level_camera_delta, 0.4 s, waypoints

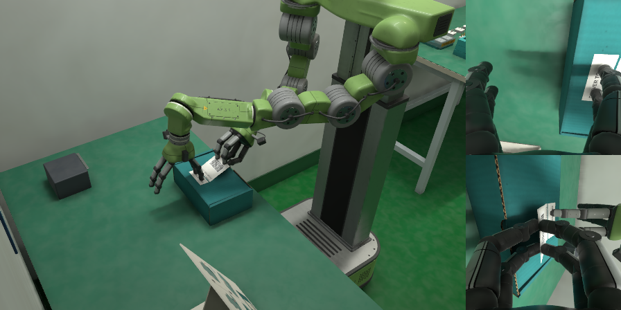R -28 918 1143, -64 52 -56, -44 -85 -29, 0, tips 18 -11 143, 18 2 140, -18 3 141, -18 -10 144. L -165 930 1056, -11 99 -6, 84 13 53, 126, tips 19 78 145, 18 -74 147, -18 -74 146, -18 78 145. Base. Camera 1830, 1 62 79, 100 -1 0

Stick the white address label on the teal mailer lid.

R503498502500500500504t500497502i500506504m500504503r500498501 L499512499496500504494t500487504m500500500r500488505
